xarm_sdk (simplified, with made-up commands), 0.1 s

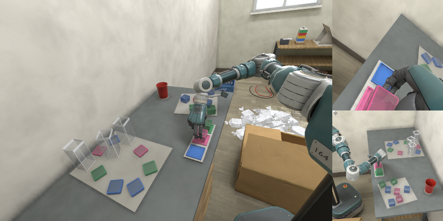R 306 -349 60, -3 2 -100, 58 81 0, 49, tips 15 13 124, 24 77 125, 6 77 125, -10 43 56, -22 42 51. Base. Camera 482 177 577, -4 -83 -56, -98 14 -13
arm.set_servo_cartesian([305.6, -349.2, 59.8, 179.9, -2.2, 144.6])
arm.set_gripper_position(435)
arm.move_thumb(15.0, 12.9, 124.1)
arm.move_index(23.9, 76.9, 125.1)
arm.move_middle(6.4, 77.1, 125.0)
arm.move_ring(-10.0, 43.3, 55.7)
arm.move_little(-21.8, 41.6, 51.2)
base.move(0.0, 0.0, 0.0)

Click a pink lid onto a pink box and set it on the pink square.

arm.set_servo_cartesian([305.2, -349.5, 54.4, 180.0, -2.3, 144.6])
arm.set_gripper_position(304)
arm.move_thumb(19.7, 59.2, 108.4)
arm.move_index(21.5, 53.6, 119.4)
arm.move_middle(5.2, 54.1, 117.2)
arm.move_ring(-10.4, 42.7, 55.8)
arm.move_little(-21.2, 41.1, 51.6)
base.move(0.1, 0.0, 0.0)
